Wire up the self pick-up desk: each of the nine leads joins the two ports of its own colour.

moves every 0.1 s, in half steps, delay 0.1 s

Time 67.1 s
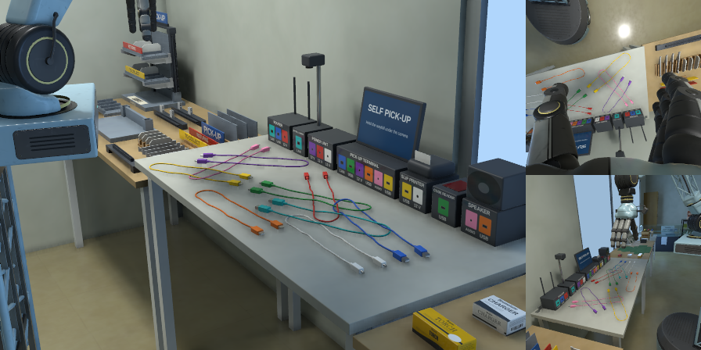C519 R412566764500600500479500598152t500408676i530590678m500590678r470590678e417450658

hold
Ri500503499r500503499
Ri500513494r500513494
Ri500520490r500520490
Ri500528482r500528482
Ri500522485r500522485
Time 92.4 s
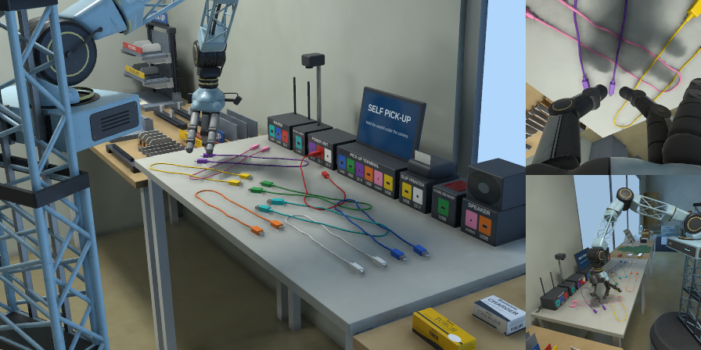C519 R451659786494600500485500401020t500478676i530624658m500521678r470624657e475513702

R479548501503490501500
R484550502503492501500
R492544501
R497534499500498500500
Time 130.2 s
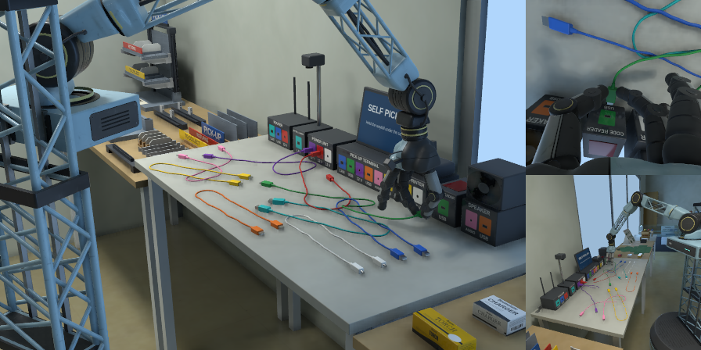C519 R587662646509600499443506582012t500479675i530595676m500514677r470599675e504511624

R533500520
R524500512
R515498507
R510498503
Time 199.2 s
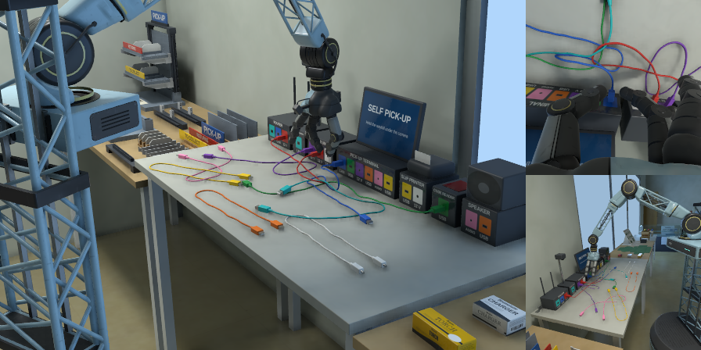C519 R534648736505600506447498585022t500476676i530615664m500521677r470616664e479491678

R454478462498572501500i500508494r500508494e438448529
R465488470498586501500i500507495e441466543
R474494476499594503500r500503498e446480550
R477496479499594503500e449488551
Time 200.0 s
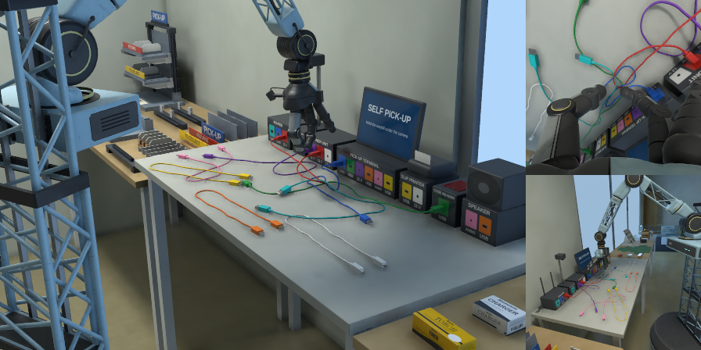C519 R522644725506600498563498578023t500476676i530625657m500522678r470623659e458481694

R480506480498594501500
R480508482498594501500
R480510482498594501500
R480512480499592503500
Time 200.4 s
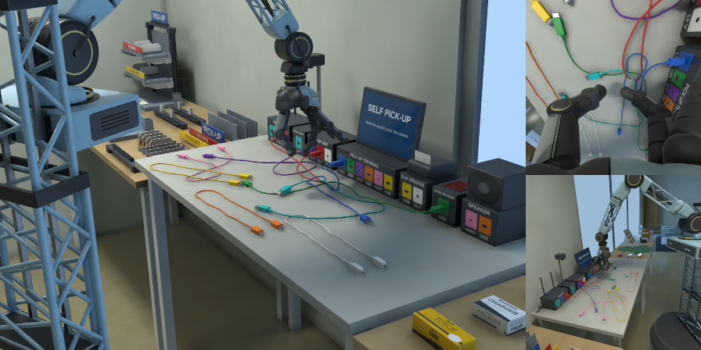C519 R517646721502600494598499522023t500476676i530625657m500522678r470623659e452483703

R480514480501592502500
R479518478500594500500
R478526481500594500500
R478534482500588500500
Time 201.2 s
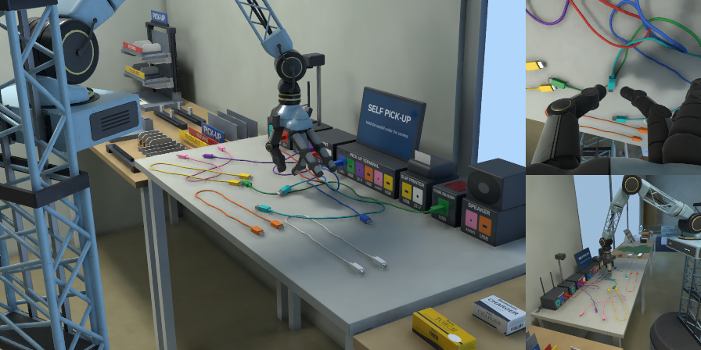C519 R511658715496600496576500435023t500476676i530625657m500522678r470623659e450492711

R500500500500498500500
R500498500
hold
R500508500500496500500
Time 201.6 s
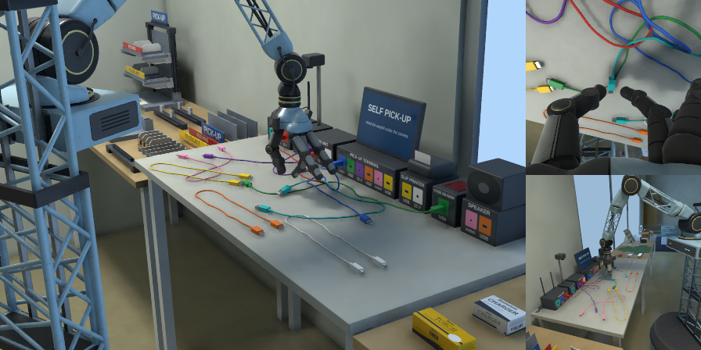C519 R511658715496600496577500436023t500476676i530625657m500522678r470623659e450492711

R498526501500490500500
R498544501500488500500
R498550501500490500500
R499546498500494500500
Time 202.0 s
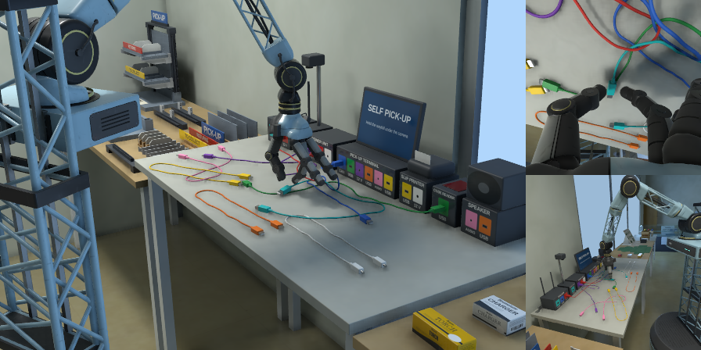C519 R511665715496600495581500441023t500476676i530625657m500522678r470623659e454497712

R499536498500496500500
R500524500e505520509
R500510500
hold
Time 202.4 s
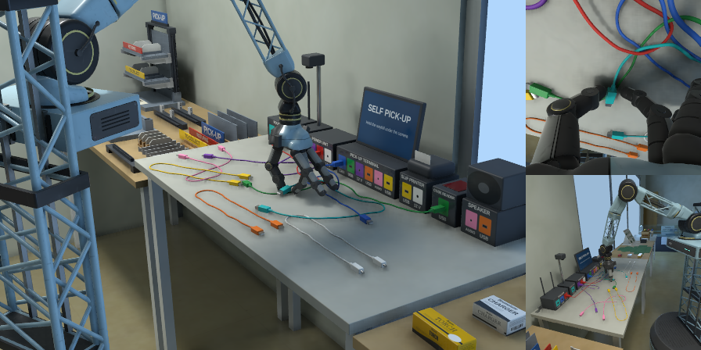C519 R511670715496600495582500443023t500476676i530625657m500522678r470623659e456501713

Rm500501500
hold
Rt500501500m500498500
Rt500505500m500495500
hold
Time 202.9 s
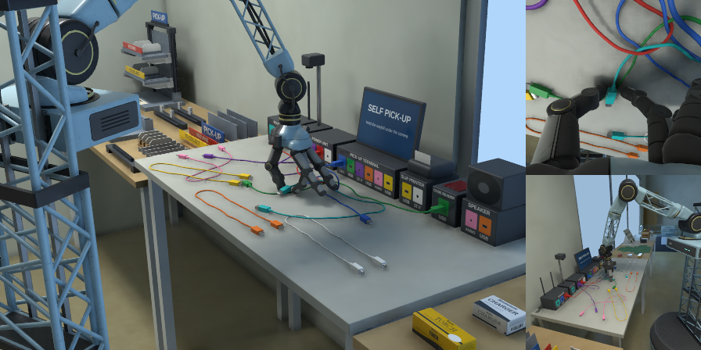C519 R511670715496600495582500443023t500476676i530625657m500522678r470623659e456501713

Rm500495500
Rt500505500m500495500
Rt500505500m500495500
Rt500501500m500499500
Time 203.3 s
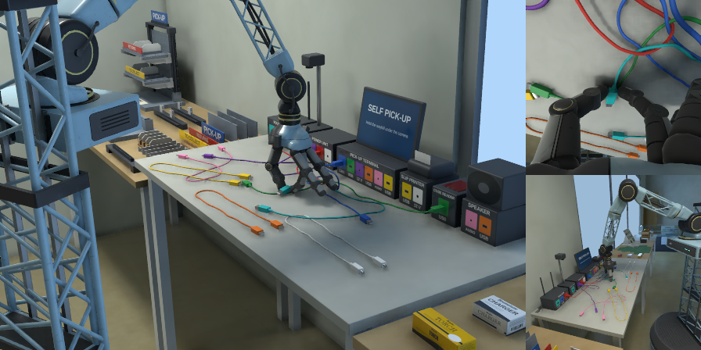C519 R510670715496600495582501443014t500479676i530625657m500517678r470623659e456501713

Rt500507497i500498501m500489495r500499500
Rt500514494i500495505m500479490r500496503
Rt500519491i500493506m500473486r500493506
Ri500492506r500493505
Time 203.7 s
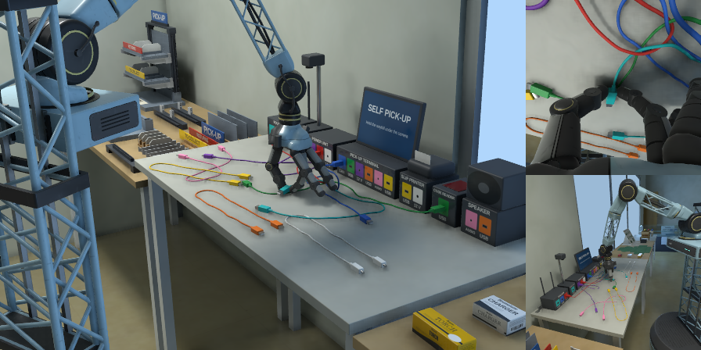C519 R510670715496600495582501443011t500480675i530622660m500514677r470617663e456501713

R500496500i500492506r500495504
R500488500t500518493i500492506m500474488r500495503
R500478500i500492505r500494504
R499468498i500492505
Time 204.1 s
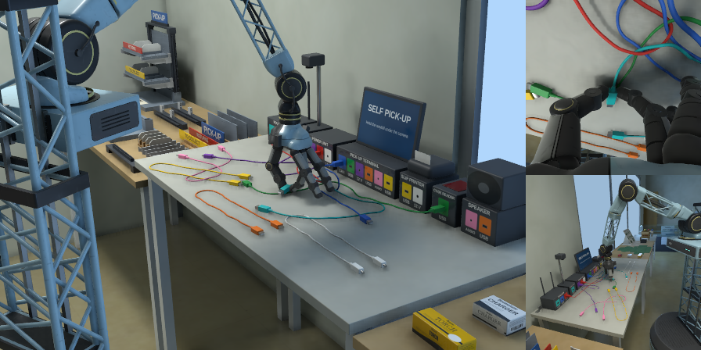C519 R510669715496600495582500442010t500481675i530612667m500514677r470610669e455499713

R500458500i500492505r500494504
R500452500i500492505
R500454500i500492505
R500460500
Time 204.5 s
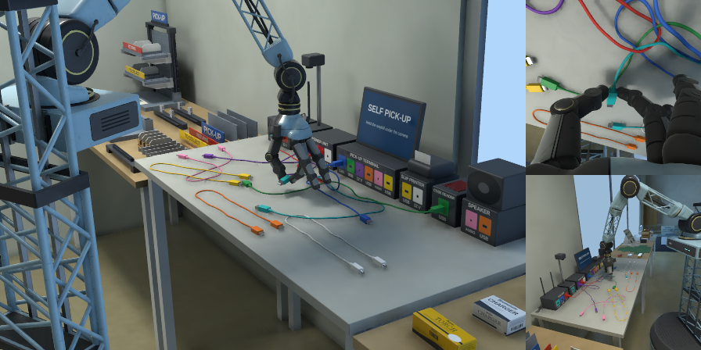C519 R511661715496600495582500442010t500481675i530602673m500514677r470604673e451493711

R500478500
hold
hold
Ri500501499r500501499
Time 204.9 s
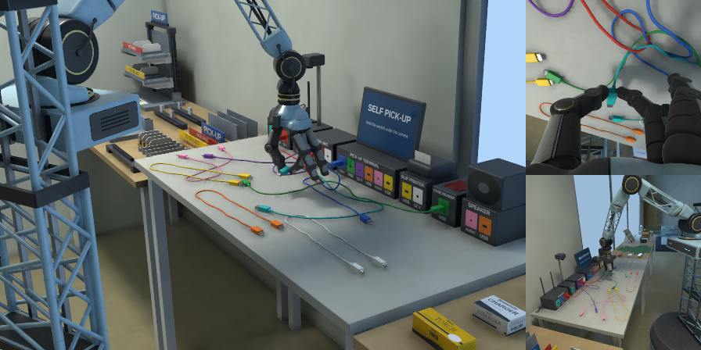C519 R510657715496600495582500442010t500481675i530598676m500514677r470603673e449491711

hold
R500496500t500526487m500463478
R500494500t500530484i500499500m500457473r500498501
R500490500i500498501r500497501
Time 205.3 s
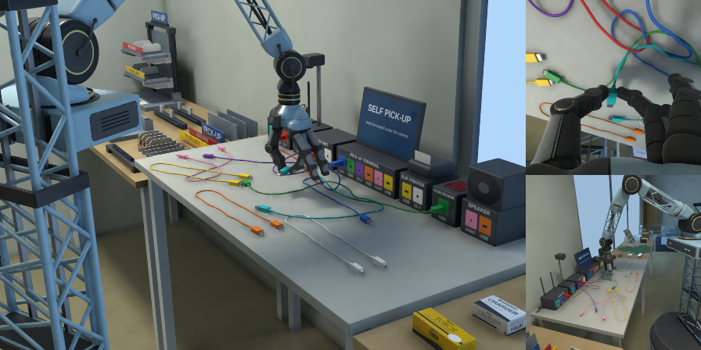C519 R511656715496600495582500442009t500482675i530599675m500514677r470604672e449491711

R499486498i500497501r500497502
R500488500i500497501m500456473r500497501
Rr500496502
Rr500498501
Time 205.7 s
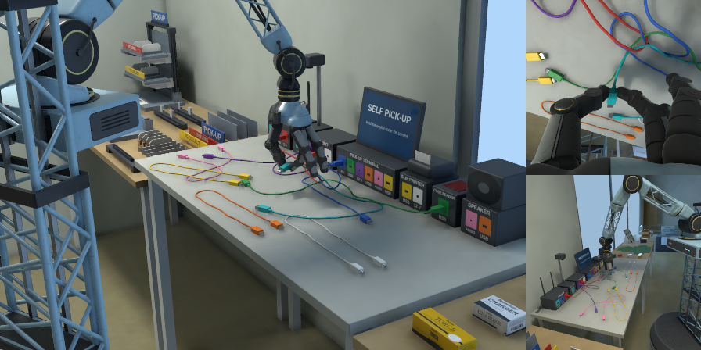C519 R510654715496600495582500442009t500482675i530595676m500514677r470600674e448489710

Rr500497501
hold
Ri500509496r500509495
Ri500519489r500518489
Ri500518489r500518489
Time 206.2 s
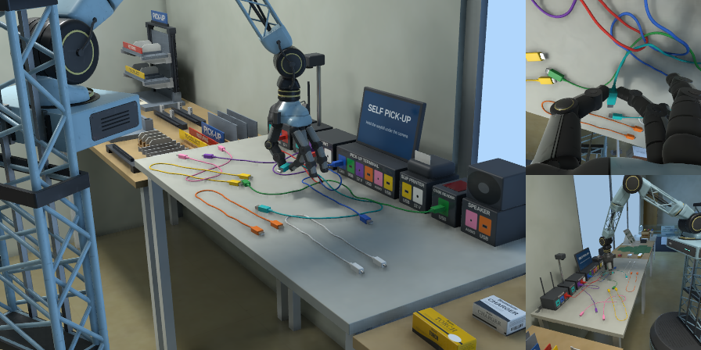C519 R510654715496600495582500442009t500482675i530602673m500514677r470605671e448489710

Ri500518488r500517487
Ri500515489r500514489
Ri500511491r500511491
Ri500507494
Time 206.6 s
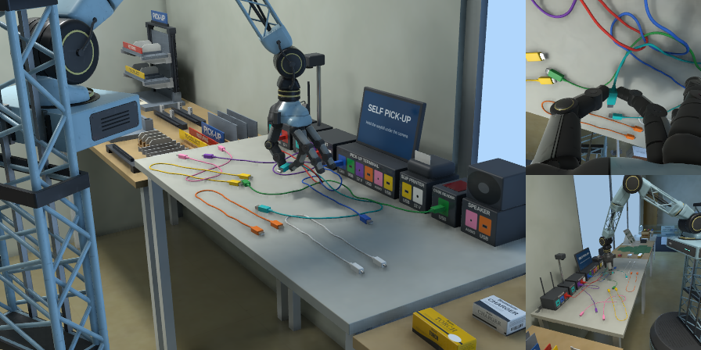C519 R510654715496600495582500442009t500482675i530622659m500514677r470624658e448489710

hold
hold
hold
R494470519500482500500
R490442542497460499500
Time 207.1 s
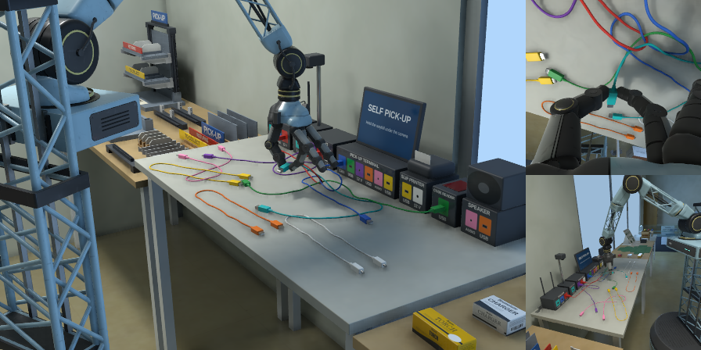C519 R510654715496600495582500443009t500482675i530626656m500514677r470626656e447488710

R485424570497434497500
R480432584495416498500
R481444592495408498500
R480458589494406496500
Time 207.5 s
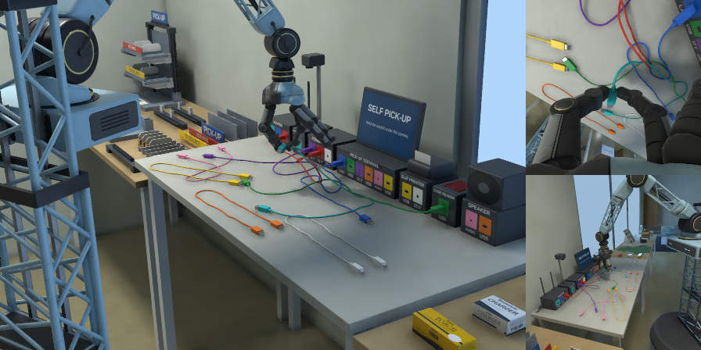C519 R508640729501600492599498488009t500482675i530626656m500514677r470626656e437481710

R480470584496406495500
R480482584498406494500
R483492581499406496500
R481500580500406496500
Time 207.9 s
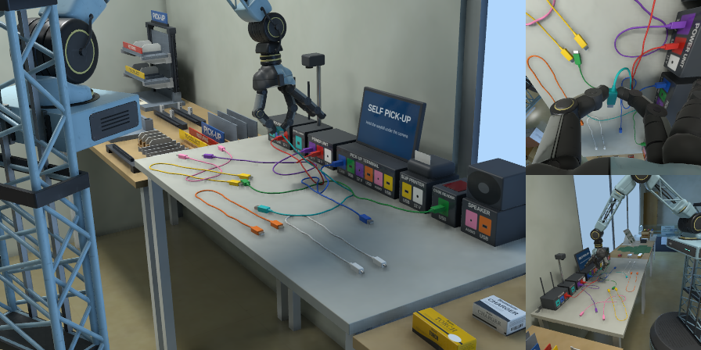C519 R504635747510599493585495552009t500482675i530626656m500514677r470626656e433479711

R483508579502406495500
R483516579502406495500
R484526578502406495500
R484536578504406494500
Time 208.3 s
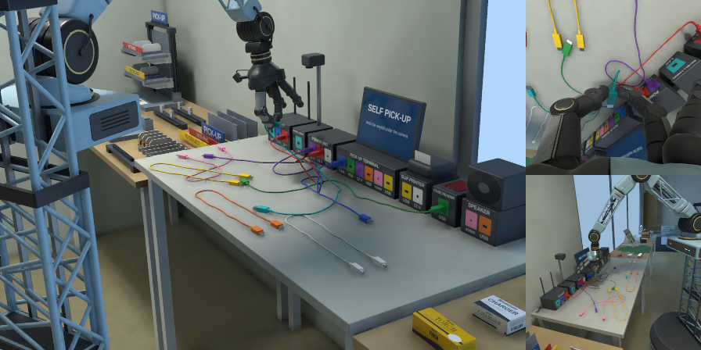C519 R501637763516599501534494594009t500482675i530626656m500514677r470626656e438481710

R484548577507406495500
R488560575507406497500
R500576575506412500500
R513586570506420500500
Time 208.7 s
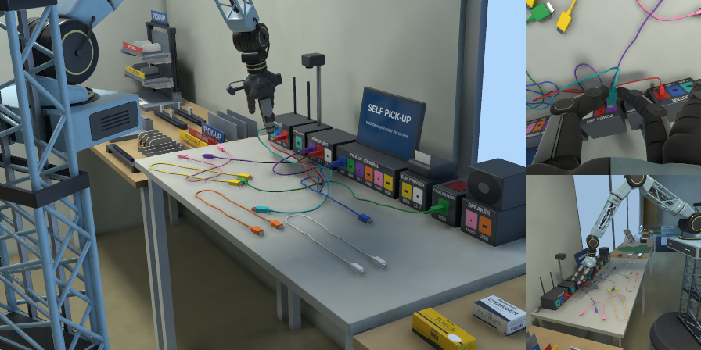C519 R498647779514598514468491594009t500482675i530626656m500514677r470626656e452491709

R532580556506448500500
R544564539504476500500
R546538526
R539520518
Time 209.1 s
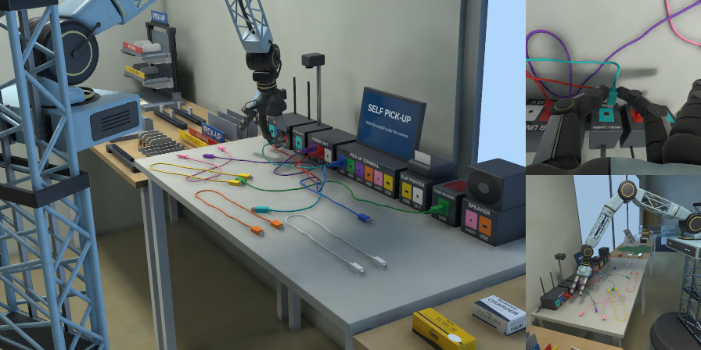C519 R504662790508598519440490579009t500482675i530626656m500514677r470626656e465508709

R525506510
hold
R500500500502500499500
hold
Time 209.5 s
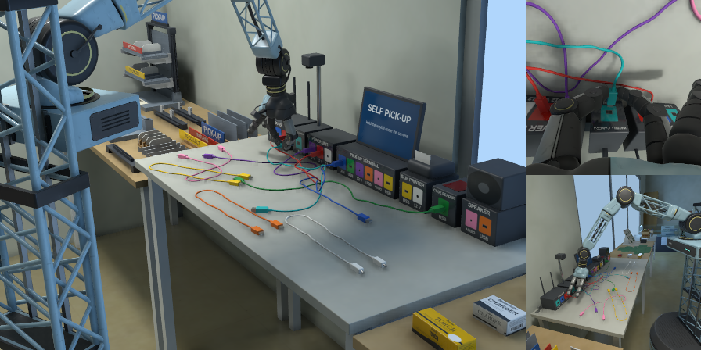C519 R508663792508598520440489579009t500482675i530626656m500514677r470626656e467510709

hold
hold
hold
hold
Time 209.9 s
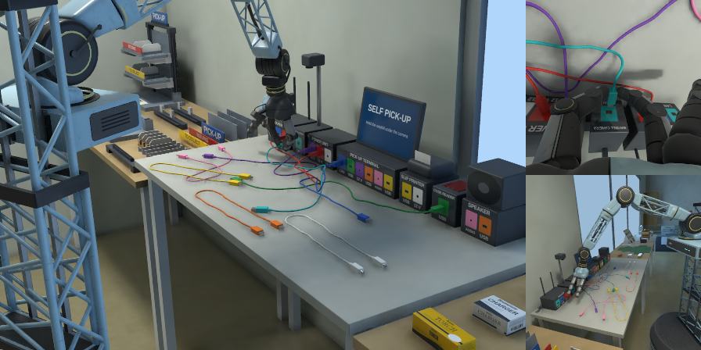C519 R508663792508598520440489579009t500482675i530626656m500514677r470626656e467510709

hold
hold
hold
hold
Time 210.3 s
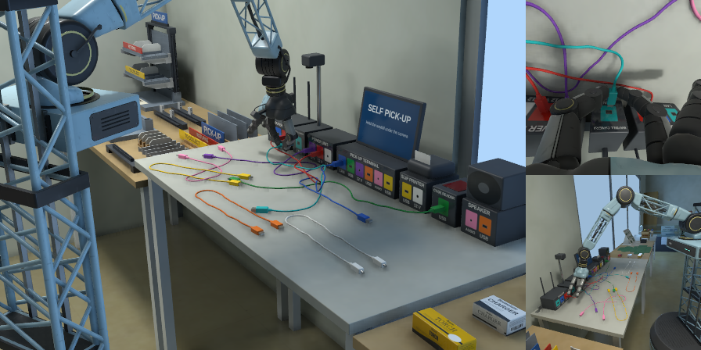C519 R508663792508598520440489579009t500482675i530626656m500514677r470626656e467510709

hold
hold
hold
R508500504501500502500
R514500508503500501500
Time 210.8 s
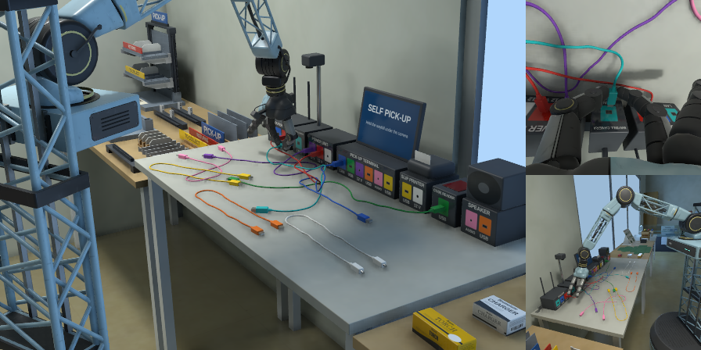C519 R509663792508598520440488579009t500482675i530626656m500514677r470626656e468510708

R518500508503500501500
R514500508503498501500
R511500507
hold
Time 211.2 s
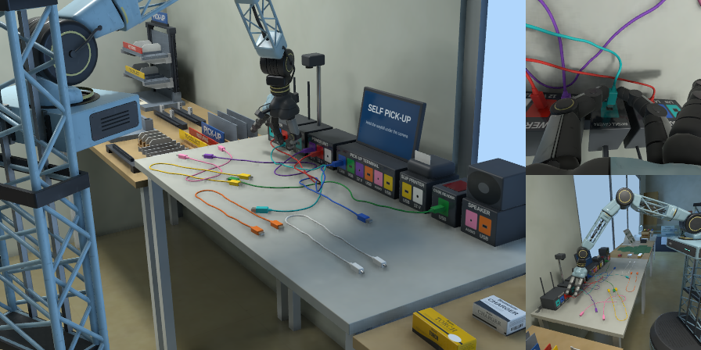C519 R512663794507597522440487579009t500482675i530626656m500514677r470626656e470513707

hold
R500500500
hold
hold
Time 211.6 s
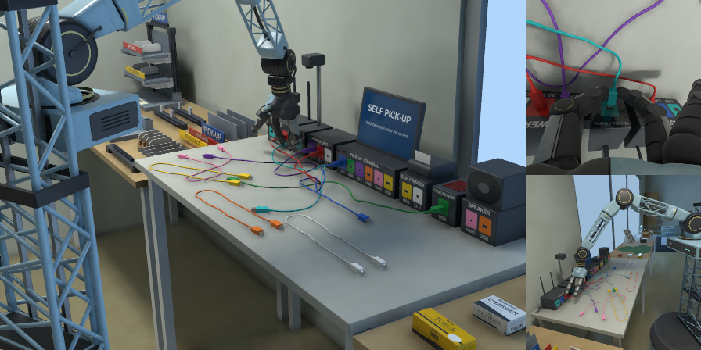C519 R512663794507597522440487579009t500482675i530626656m500514677r470626656e470513707

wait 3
R503500501
R506500504
R508500505
R510498505
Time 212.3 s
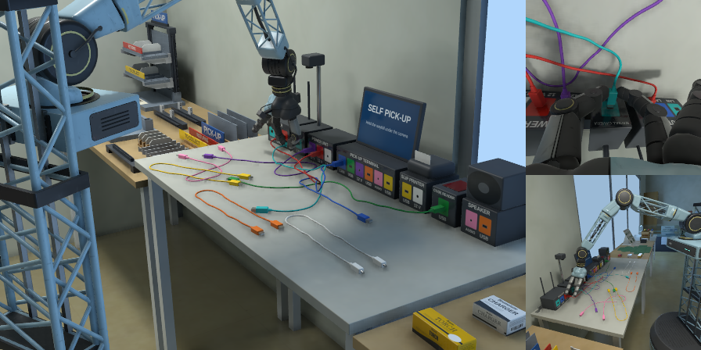C519 R513663794507597522440487579009t500482675i530626656m500514677r470626656e471514707

R508498504
hold
hold
hold
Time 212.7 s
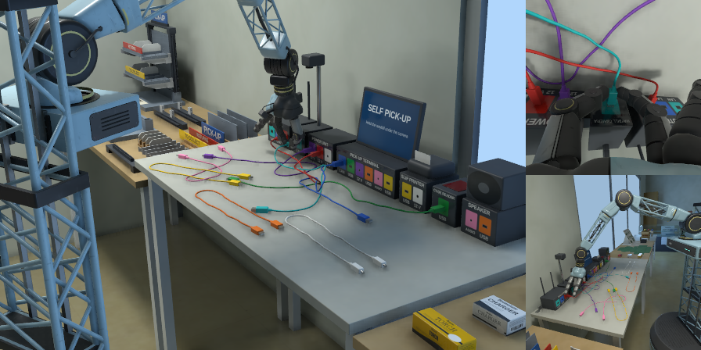C519 R514663795507597522440487579009t500482675i530626656m500514677r470626656e471514707

R503498501
R503498503
R507500506
R511500507
R514498508
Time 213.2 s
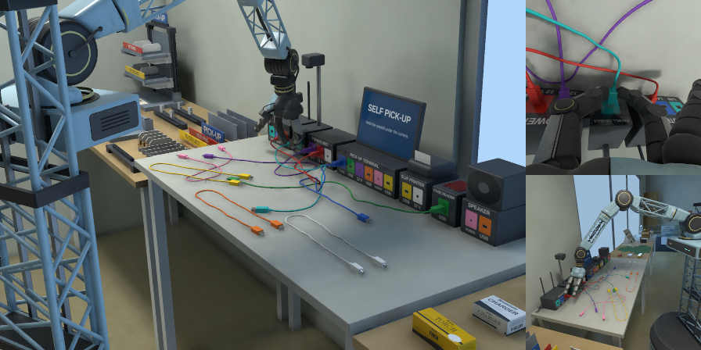C519 R514664795507597521440487579009t500482675i530626656m500514677r470626656e471515707

R513498506
R514498508e498506505
R516498509
R514498510502502499500
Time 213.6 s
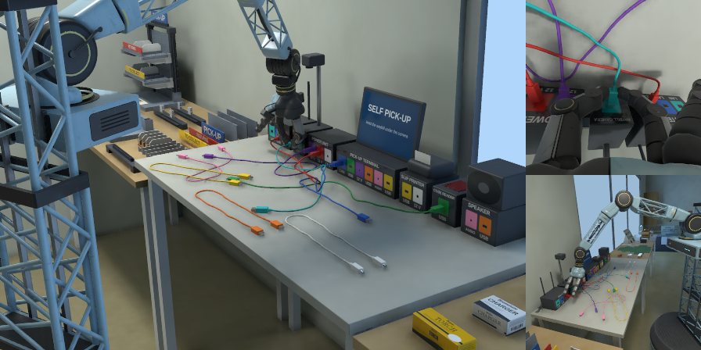C519 R515664796506598521440487579009t500482674i530626656m500514677r470626656e471516708

hold
R508498504
R503496501
R499496498
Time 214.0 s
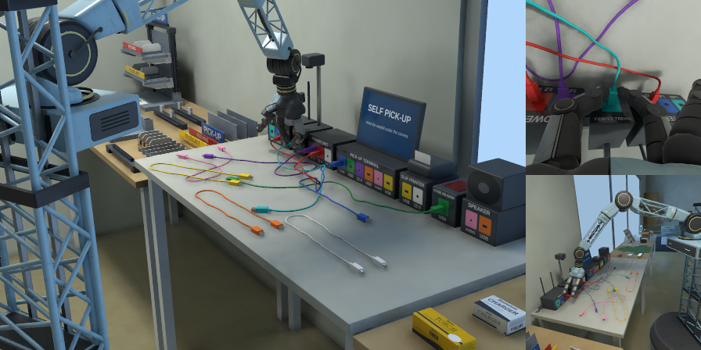C519 R516664796507597522440487579009t500482674i530626656m500514677r470626656e471516708

R497496497
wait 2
Rt500515493m500471485
Rt500508497m500487495
Rt500499500m500500501
R497498497m500501500
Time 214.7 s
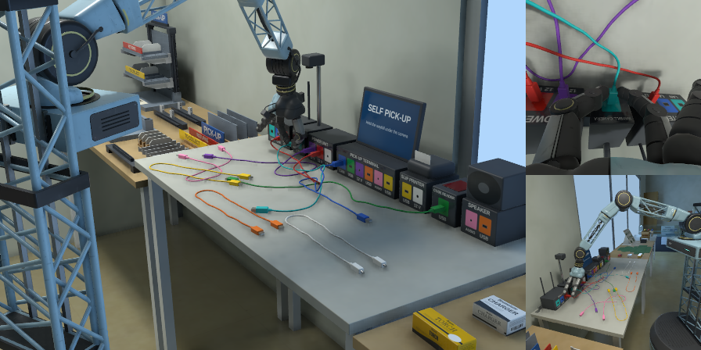C519 R515663796507597522440487579011t500481675i530626656m500515678r470626656e471515708

hold
Rt500500499m500500499
Rt500498500m500502499
Rt500492500m500508499
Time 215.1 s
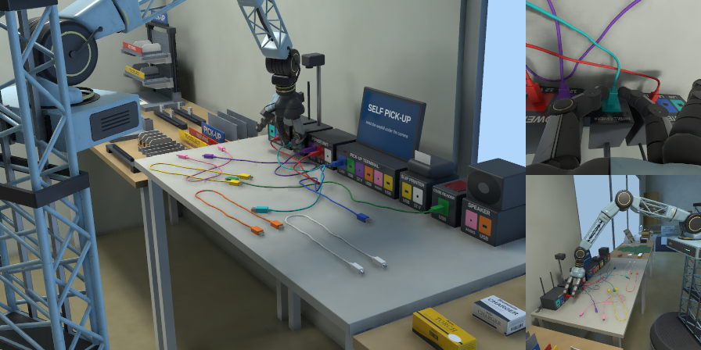C519 R515663796507597522440486579015t500479675i530626656m500518678r470626656e471515708

Rt500487501i500499501m500513500r500499501
Rt500486501m500514501
Rt500486501m500513501
Rt500487500m500511500
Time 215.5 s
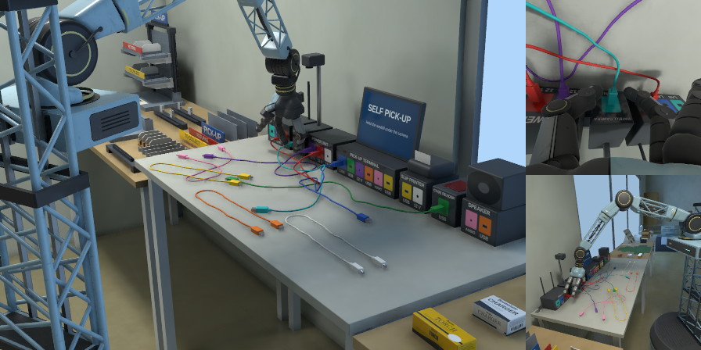C519 R515663796507597522440486579042t500466676i530625656m500532678r470625656e471515708

Rt500487500m500511500
Rt500505500m500495500
Rt500512500m500488500
Rt500512500m500488500
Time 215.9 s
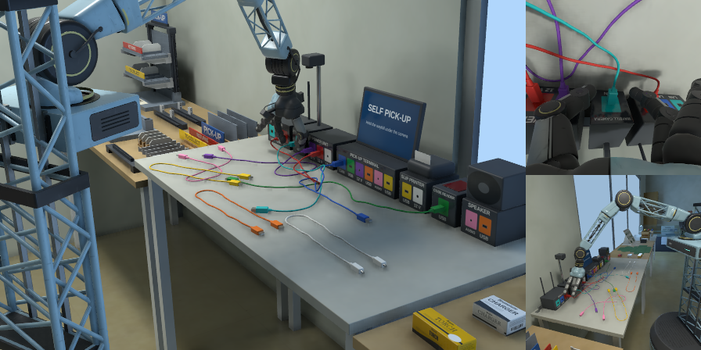C519 R515663796507597522440486579047t500463676i530625657m500533678r470625656e471515708

Rt500510500m500490500
Rt500505500m500495500
Rt500505500m500496500
Rt500502499i500499501m500497499
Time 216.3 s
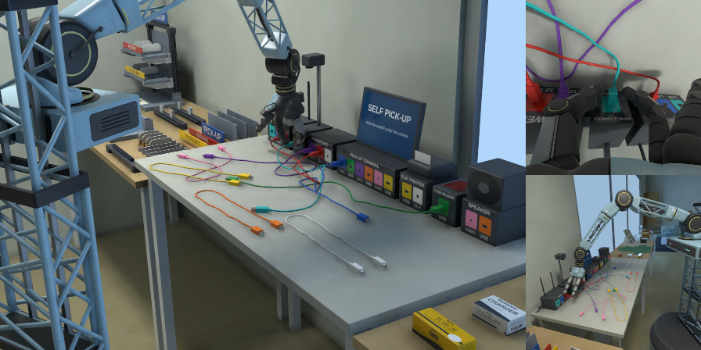C519 R515663796507597522440486579029t500472676i530625657m500524678r470625656e471515708

Rt500510497i500497503m500484495r500495504
Rt500502500i500499500m500499500r500500501
Rt500506499i500499501m500492498r500498502
R497492497t500498501i500502498m500507502r500502498
